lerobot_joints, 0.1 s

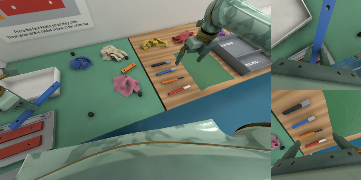R joints 80 66 -64 112 128 -124 87, 457 -340 942, 0 0 -100, 0 -100 0, 110. L joints 51 92 -49 127 117 -99 31, 355 411 902, 0 0 -100, -57 -82 0, 25. Torso joints 267. Base. Head -10 62. Camera 159 -11 1282, 46 -8 -88, -17 -99 0
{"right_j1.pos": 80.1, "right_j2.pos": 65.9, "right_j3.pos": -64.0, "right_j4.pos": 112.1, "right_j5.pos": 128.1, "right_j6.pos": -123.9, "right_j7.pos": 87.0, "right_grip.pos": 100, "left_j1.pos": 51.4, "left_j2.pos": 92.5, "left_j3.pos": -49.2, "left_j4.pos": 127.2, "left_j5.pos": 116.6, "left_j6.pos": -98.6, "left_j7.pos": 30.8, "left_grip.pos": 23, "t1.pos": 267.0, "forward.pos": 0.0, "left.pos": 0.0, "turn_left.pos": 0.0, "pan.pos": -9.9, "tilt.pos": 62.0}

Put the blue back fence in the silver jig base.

{"right_j1.pos": 80.1, "right_j2.pos": 65.9, "right_j3.pos": -64.1, "right_j4.pos": 112.2, "right_j5.pos": 128.1, "right_j6.pos": -123.9, "right_j7.pos": 87.0, "right_grip.pos": 100, "left_j1.pos": 51.0, "left_j2.pos": 97.0, "left_j3.pos": -50.8, "left_j4.pos": 125.8, "left_j5.pos": 116.7, "left_j6.pos": -93.8, "left_j7.pos": 15.5, "left_grip.pos": 0, "t1.pos": 267.0, "forward.pos": 0.1, "left.pos": -0.2, "turn_left.pos": 0.0, "pan.pos": -9.9, "tilt.pos": 62.0}
